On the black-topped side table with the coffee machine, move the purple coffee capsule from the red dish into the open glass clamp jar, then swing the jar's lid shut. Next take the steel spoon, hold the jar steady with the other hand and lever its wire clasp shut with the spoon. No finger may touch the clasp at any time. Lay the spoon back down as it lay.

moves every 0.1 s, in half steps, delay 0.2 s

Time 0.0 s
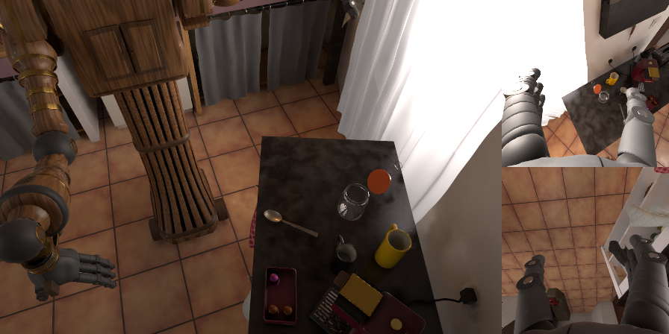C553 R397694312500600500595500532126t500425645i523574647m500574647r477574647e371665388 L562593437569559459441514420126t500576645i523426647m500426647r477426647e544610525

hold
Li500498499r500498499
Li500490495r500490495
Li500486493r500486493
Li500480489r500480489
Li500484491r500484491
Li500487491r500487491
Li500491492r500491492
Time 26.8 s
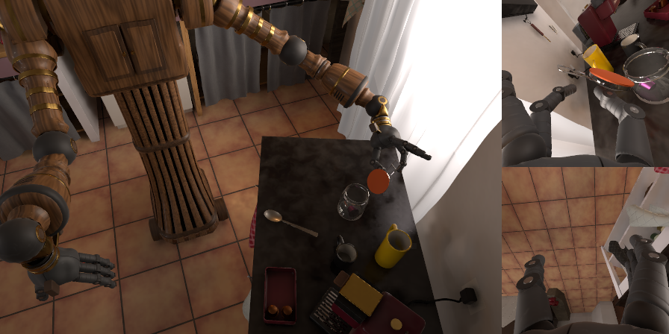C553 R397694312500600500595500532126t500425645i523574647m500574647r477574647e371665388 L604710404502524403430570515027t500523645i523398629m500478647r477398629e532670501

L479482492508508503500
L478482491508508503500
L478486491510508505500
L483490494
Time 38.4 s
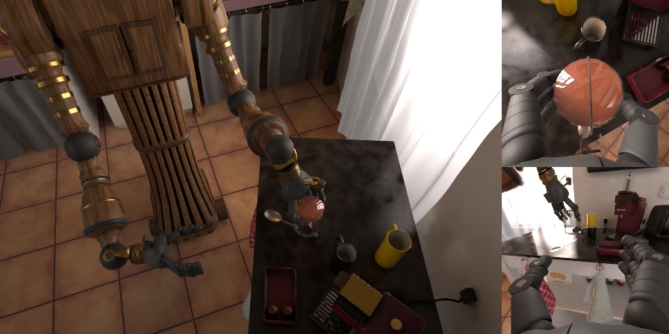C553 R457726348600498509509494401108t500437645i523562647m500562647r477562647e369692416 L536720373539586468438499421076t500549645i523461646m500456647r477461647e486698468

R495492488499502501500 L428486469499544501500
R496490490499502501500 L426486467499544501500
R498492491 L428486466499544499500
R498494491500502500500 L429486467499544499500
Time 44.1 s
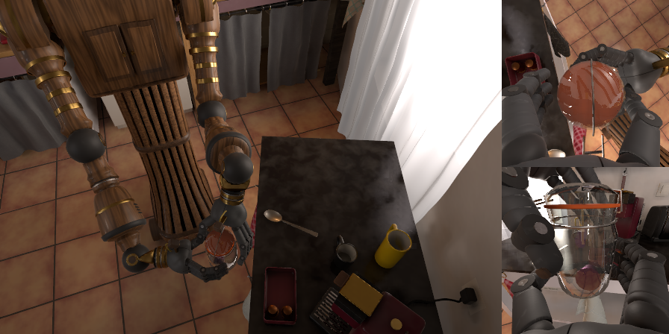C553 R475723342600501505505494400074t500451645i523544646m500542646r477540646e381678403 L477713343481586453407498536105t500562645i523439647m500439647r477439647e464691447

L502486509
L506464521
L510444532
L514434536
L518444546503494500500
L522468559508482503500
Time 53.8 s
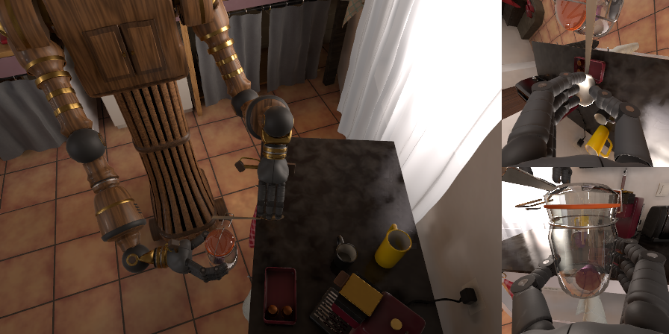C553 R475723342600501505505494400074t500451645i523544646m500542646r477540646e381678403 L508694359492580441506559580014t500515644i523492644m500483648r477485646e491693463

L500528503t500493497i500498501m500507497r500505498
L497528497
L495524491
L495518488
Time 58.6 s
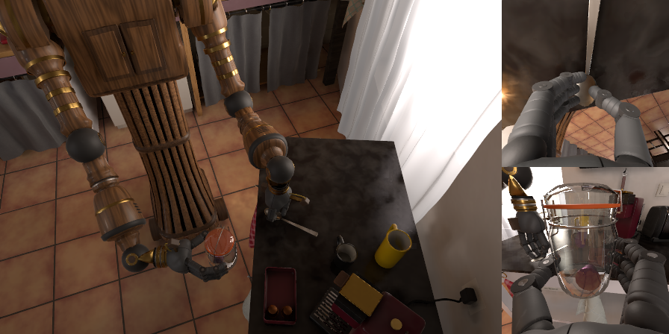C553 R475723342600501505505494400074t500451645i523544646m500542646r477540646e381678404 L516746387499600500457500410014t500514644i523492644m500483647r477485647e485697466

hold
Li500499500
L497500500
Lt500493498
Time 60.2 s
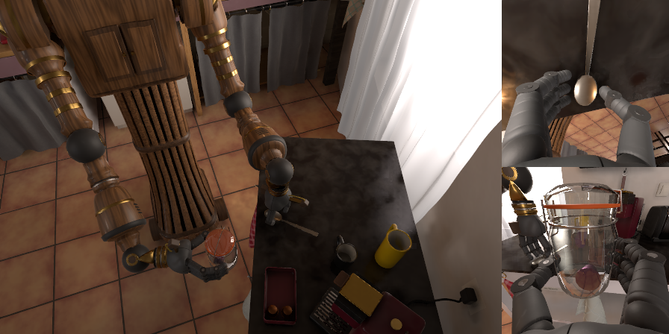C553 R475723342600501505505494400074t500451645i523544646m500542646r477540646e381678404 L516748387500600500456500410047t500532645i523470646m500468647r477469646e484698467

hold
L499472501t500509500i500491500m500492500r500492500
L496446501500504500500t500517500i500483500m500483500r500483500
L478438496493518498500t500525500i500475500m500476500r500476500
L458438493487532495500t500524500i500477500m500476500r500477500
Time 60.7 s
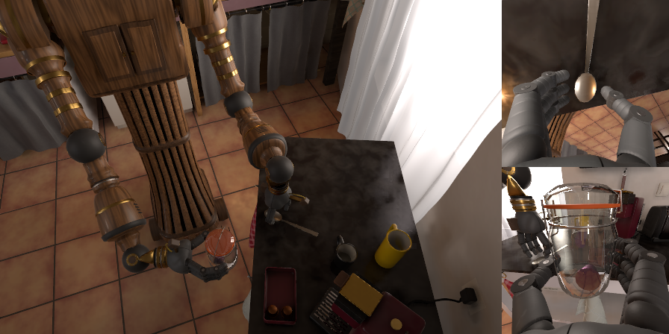C553 R475723342600501505505494400074t500451645i523544646m500542646r477540646e381678404 L516745387500600500456500410050t500534645i523467646m500467647r477467646e485698467

L444440489485542495500t500518500i500484500r500484500
L438442483483548494500
L440444479482550492500
L446446474480550493500
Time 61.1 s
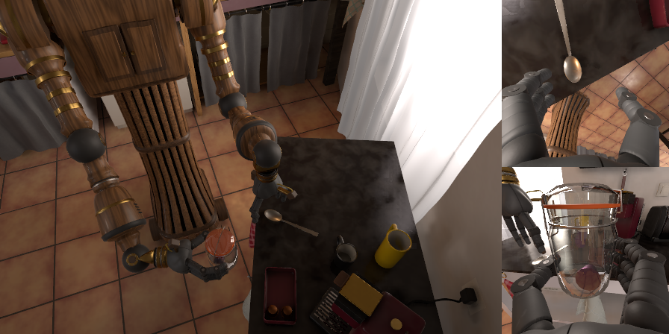C553 R475723342600500505505494400074t500451645i523544646m500542646r477540646e381678403 L506730385502599489434493425103t500560645i523440647m500440647r477440647e480699467

L452446468480550493500i500499500
L456444464480550493500
L459444461480550493500
L461444460480550493500
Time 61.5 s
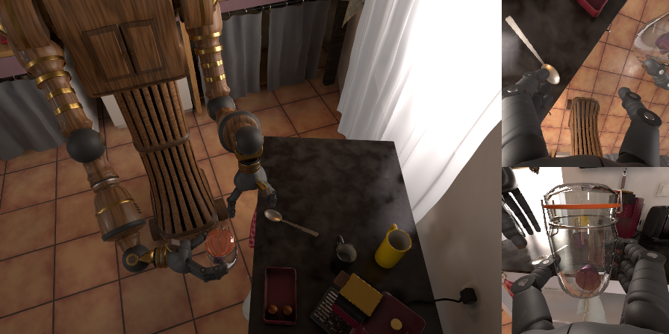C553 R475723342600500505505494400074t500451645i523544646m500542646r477540646e381678403 L494718377501597474410489458107t500563645i523439647m500438647r477439647e470701465

L464444455480550493500
L468446450480550493500
L474444445480550493500
L480448443480550493500
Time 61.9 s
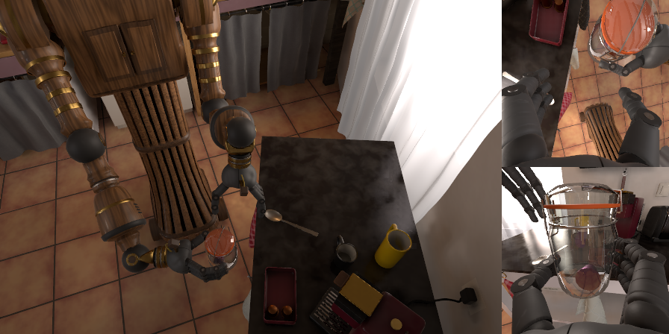C553 R475723342600500505505494400074t500451645i523544646m500542646r477540646e381678404 L487707369494593463401491492108t500563645i523438647m500438647r477439647e466698459

L484466447485540495500
L485488454489528497500
L487512465493516498500
L490530477
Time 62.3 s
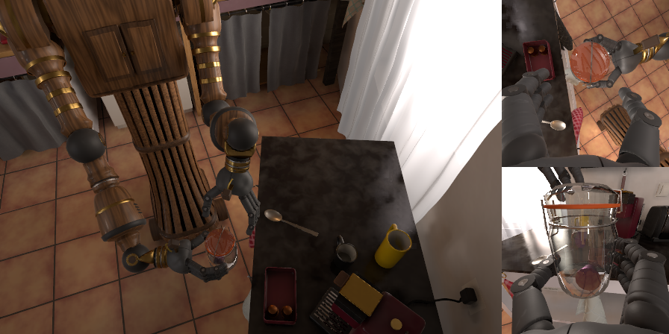C553 R475723342600501505505494400074t500451645i523544646m500542646r477540646e381678404 L482697354482587454405497532108t500563645i523438647m500438647r477439647e468693450

L489534483
L489536483
L491536481
L491536481
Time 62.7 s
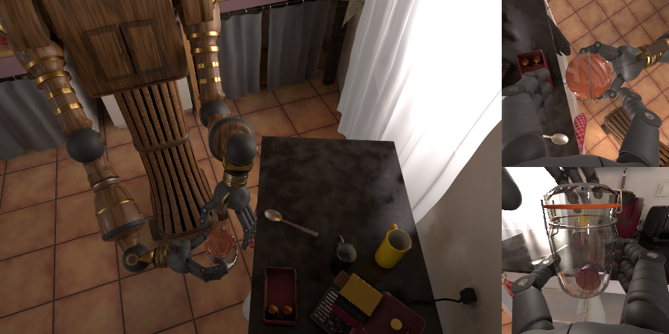C553 R475723342600501505505494400074t500451645i523544646m500542646r477540646e381678404 L479703348480586454407498536108t500563645i523438647m500438647r477439647e466692448

L491534481
L492530486
L493516493
hold
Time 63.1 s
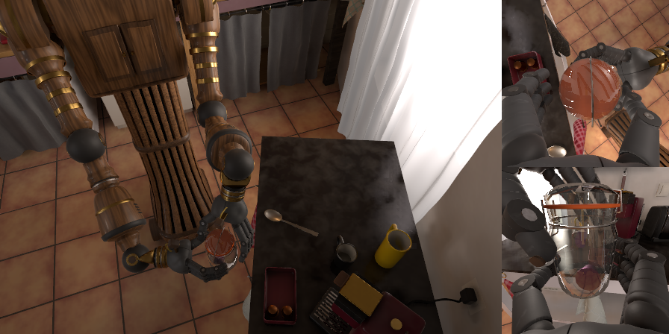C553 R475723342600501505505494400074t500451645i523544646m500542646r477540646e381678404 L477712344481587454407498536108t500563645i523438647m500438647r477439647e464691447

L500498503
hold
Lt500496500i500504500m500503500r500503500
Lt500488500i500511500m500511500r500511500
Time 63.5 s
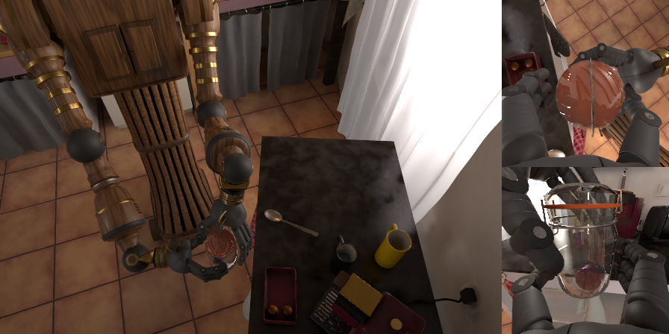C553 R475723342600501505505494400074t500451645i523544646m500542646r477540646e381678404 L477713343481586454407498536108t500563645i523438647m500438647r477439647e464691447

Li500511500
Lt500491500i500511500m500511500r500511500
Lt500494500i500511500m500511500r500511500
Lt500508500i500512500m500511500r500511500
Lt500506500i500505500m500505500r500505500
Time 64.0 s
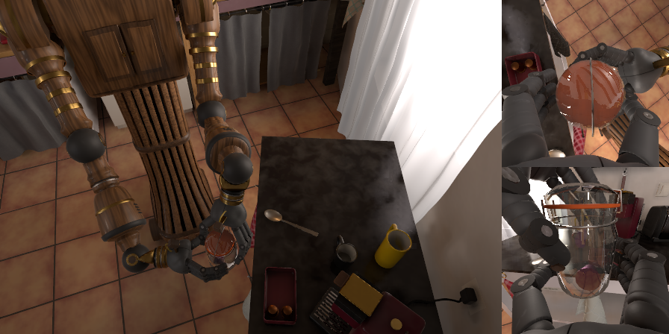C553 R475723342600501505505494400074t500451645i523544646m500542646r477540646e381678404 L477713343481586453407498536089t500554645i523448647m500447647r477448647e464691447

Lt500498500i500499500m500499500r500499500
Lt500481499i500505499m500506499r500506499
Lt500469498i500513499m500513499r500513499
Lt500471497i500514499m500515499r500514499
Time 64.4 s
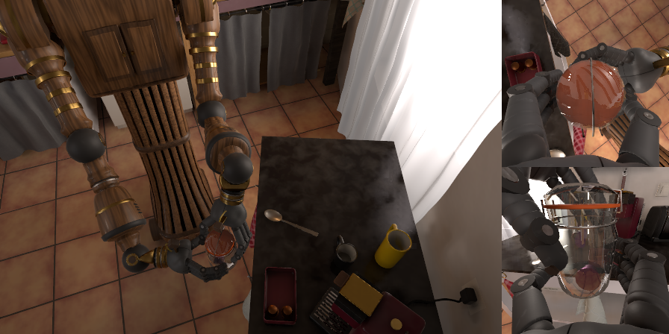C553 R475723342600501505505494400074t500451645i523544646m500542646r477540646e381678404 L477713343481586454407498536084t500558645i523457647m500456647r477457647e464691447

Lt500472497i500513499m500518498r500514499
Lt500472496m500519497
Lr500513498
Lm500518498
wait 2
Rt500513500i500492500m500492500r500492500
Rt500501500i500500501m500500501r500499500
Rt500498500i500501500m500502500r500502500
Rt500497500i500502500m500502500r500503500
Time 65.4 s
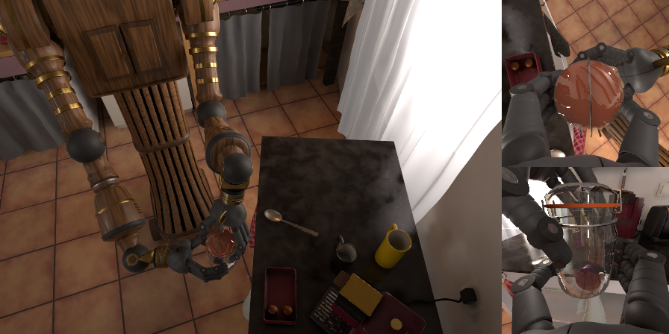C553 R475723342600501505505494400074t500451645i523544646m500542646r477540646e381678403 L477713343481586454407498536075t500550645i523462647m500457647r477461647e464691447

Rt500497500i500503500m500503500r500504500
Rt500493500i500508500m500509500r500511500
Rt500485500i500514500m500516500r500518500
Rt500489500
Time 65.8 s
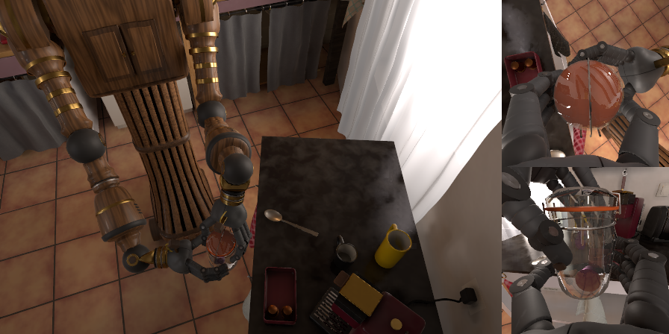C553 R476723342600500505505494400080t500447645i523547647m500545647r477543647e381678404 L477714343481587454407498536075t500550645i523462647m500457647r477461647e464691447

Rt500494500
hold
Rr500501500
hold
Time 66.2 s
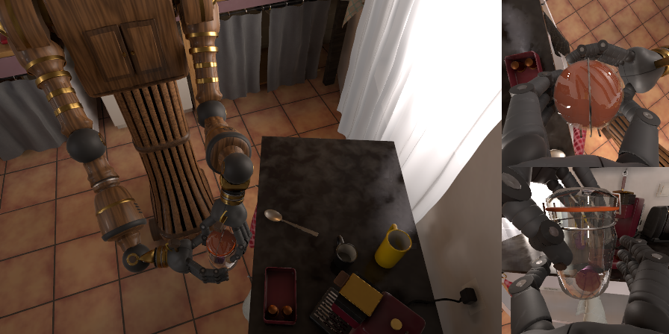C553 R476723342600500505505494400105t500437645i523559647m500559647r477559647e381678404 L477714343481586454407498536075t500550645i523462647m500457647r477461647e464691447

hold
R499498501
R486498499
R462498500
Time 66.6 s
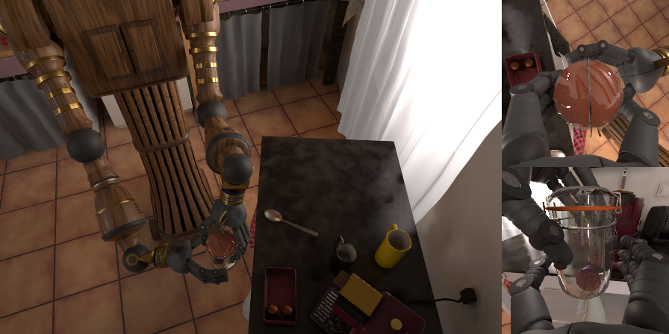C553 R475723342600501505505494400106t500437645i523561647m500561647r477561647e381678404 L477713343481586453407498536075t500550645i523462647m500457647r477461647e464691447

R439500502
R425498501
R426496500 L511496509500492500500
R438498500 L535500520500478500500
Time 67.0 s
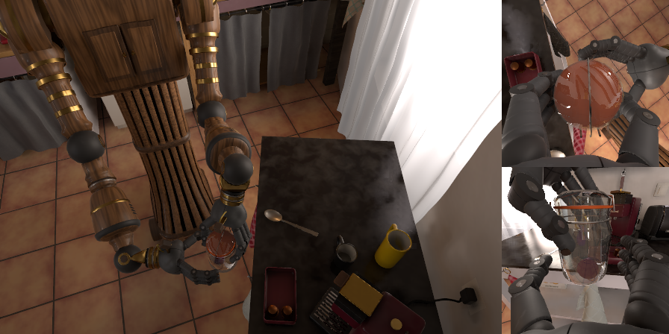C553 R470723342600501505505494400106t500437645i523561647m500561647r477561647e376685409 L477714343481586454407498536075t500550645i523462647m500457647r477461647e464691447

R460498501 L557504529499466501500
R484498501 L568504535499458501500
L572504540500456500500
L571506538500456500500
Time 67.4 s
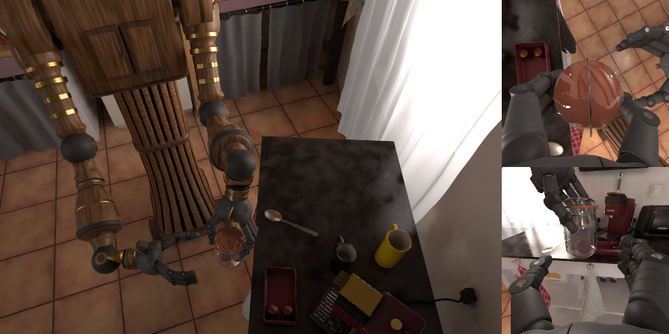C553 R454723341600501505505494400106t500437645i523561647m500561647r477561647e367692413 L484714346488586451402498521075t500550645i523462647m500457647r477461647e466694451

R499498501 L569506537500456500500
L569506537501456499500
R498498504 L568504538500456500500
R500498503 L569504540500454500500
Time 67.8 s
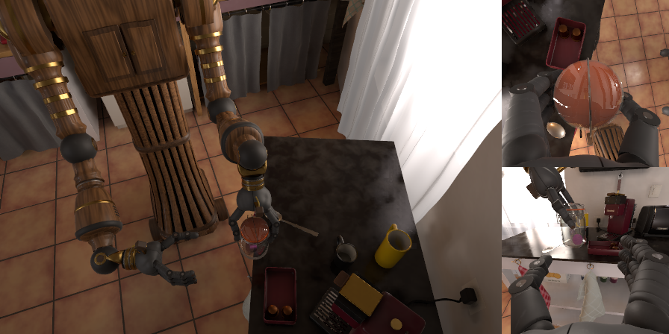C553 R454723341600501505505494400106t500437645i523561647m500561647r477561647e367692413 L501717355505586450401498487075t500550645i523462647m500457647r477461647e472698460

L572504537501454499500
L572504534500456500500
L571506536500456500500
R501498501 L569506537501456499500
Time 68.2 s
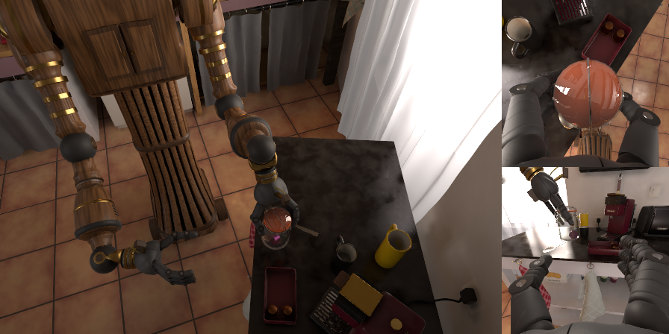C553 R454723341600501505505494400106t500437645i523561647m500561647r477561647e367691413 L517718363522586455412498453075t500550645i523461647m500457647r477461647e478699465

R500496503 L569504537501456499500
L568504535499456499500
R496500501 L568504535499456499500
L569506534500456500500
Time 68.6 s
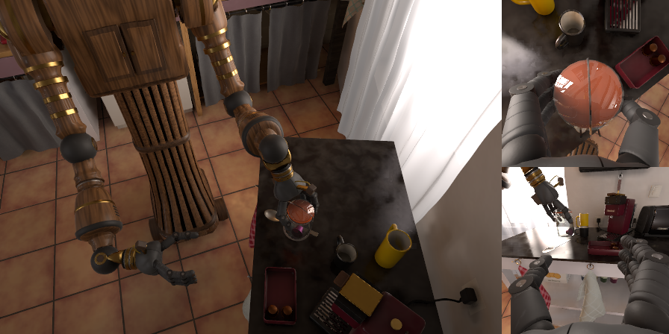C553 R454723341600500505505494400106t500437645i523561647m500561647r477561647e367691413 L531720370534587464430498429075t500550645i523461647m500457647r477461647e485698468

L571504533500456500500
L569504534501456499500
L569504537501456499500
L571502536500456500500
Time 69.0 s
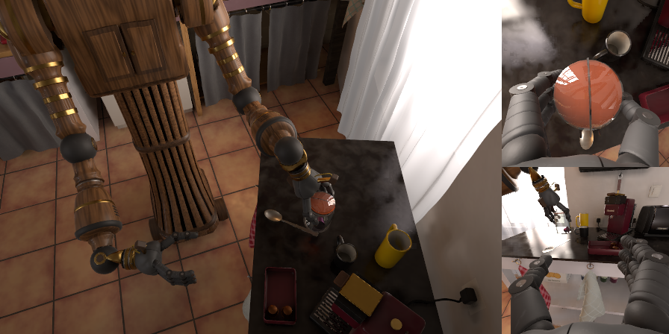C553 R454723341600501505505494400106t500437645i523561647m500561647r477561647e367692413 L550723379546586479462498408075t500550645i523462647m500457647r477461647e493695469

L569504534500456500500
L571504533500456500500
L564508531500460500500
L550512525500468500500
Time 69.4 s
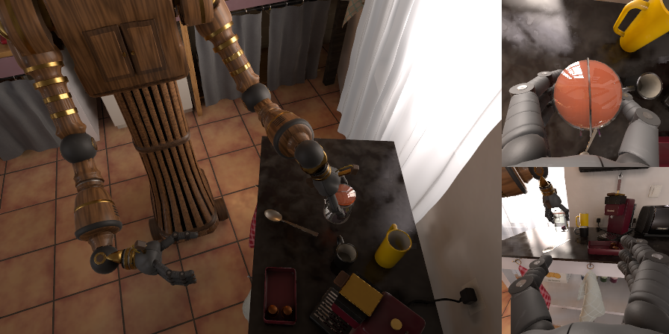C553 R454723341600501505505494400106t500437645i523561647m500561647r477561647e367692413 L566725387550586496496498400075t500550645i523462647m500457647r477461647e501690466

L532520517500478500500
L512524508
L500522503
L496516501
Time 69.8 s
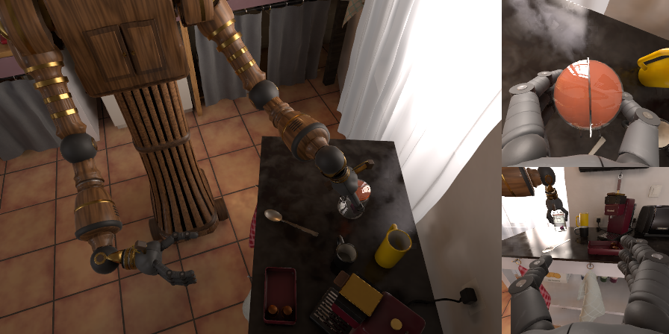C553 R454723341600501505505494400106t500437645i523561647m500561647r477561647e367692413 L578729393549587509521498402075t500550645i523462647m500457647r477461647e506684462

L496508501
hold
hold
hold
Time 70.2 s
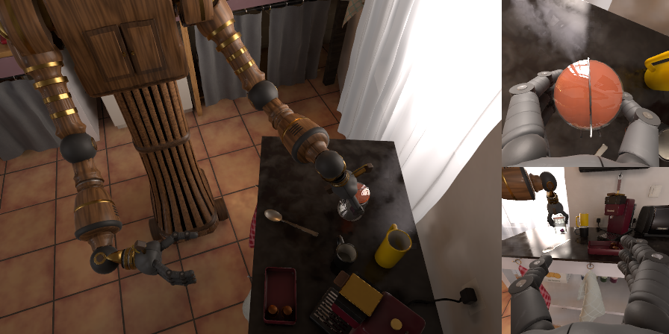C553 R454723341600500505505494400106t500437645i523561647m500561647r477561647e367692413 L578733393550586510522498402075t500550645i523462647m500457647r477461647e506685462

Lt500486499i500506499m500509499r500507499
Lt500499500i500500501m500500501r500500501
Lt500501500i500498500m500498500r500498500
Lt500502500i500497500m500497500r500497500
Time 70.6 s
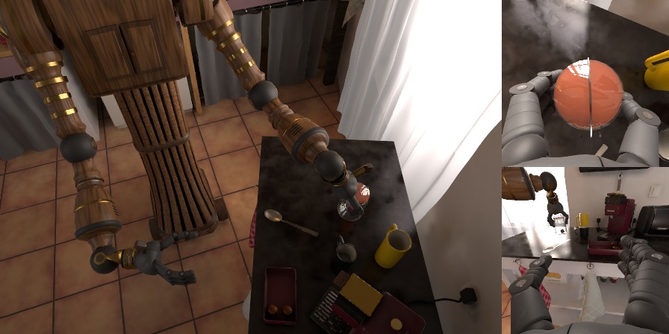C553 R454723341600500505505494400106t500437645i523561647m500561647r477561647e367692413 L578733393550586510521499402076t500550645i523461647m500457647r477461646e506685462

Lt500503500i500496500m500496500r500496500
Lt500506500i500488500m500492500r500488500
Lt500515500i500480500m500485500r500481500
L500498500t500513500
